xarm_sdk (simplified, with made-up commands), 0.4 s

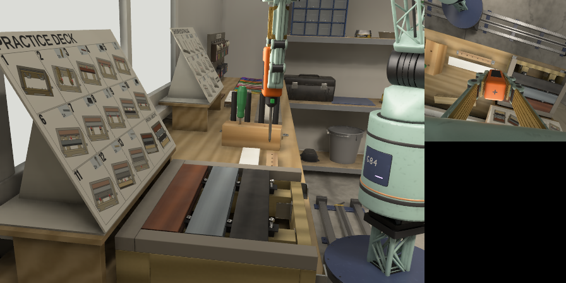R 720 249 279, -1 -1 -100, 37 93 -2, 41. Base. Camera 1185 1057 388, -35 -89 -28, -93 36 3
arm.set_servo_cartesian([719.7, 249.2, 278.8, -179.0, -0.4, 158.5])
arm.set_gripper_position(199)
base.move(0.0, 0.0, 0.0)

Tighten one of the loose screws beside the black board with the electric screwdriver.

arm.set_servo_cartesian([766.9, 339.0, 282.5, -180.2, 0.0, 158.6])
arm.set_gripper_position(153)
base.move(0.0, 0.1, 0.0)
